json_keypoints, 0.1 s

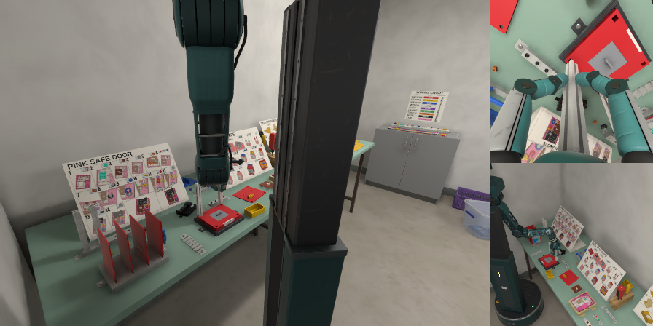R 82 -442 116, 0 1 -100, 55 84 1, 13, tips 0 -13 152, 13 8 152, -14 8 152. Base. Camera 59 439 559, -9 -93 -35, -100 9 1
{"arm": {"points": [81.4, -442.8, 236.5, 72.8, -456.0, 116.4, 91.0, -428.2, 116.6], "thumb": [0.0, -13.4, 152.0], "index": [13.2, 7.6, 152.2], "middle": [-14.0, 8.1, 152.5]}, "base": [0.0, 0.0, 0.000]}

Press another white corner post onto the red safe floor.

{"arm": {"points": [81.4, -442.9, 235.4, 76.3, -450.5, 115.3, 87.5, -434.0, 115.5], "thumb": [0.0, -2.1, 146.1], "index": [-3.9, 0.6, 142.2], "middle": [3.4, -1.6, 141.9]}, "base": [0.3, 0.0, 0.000]}
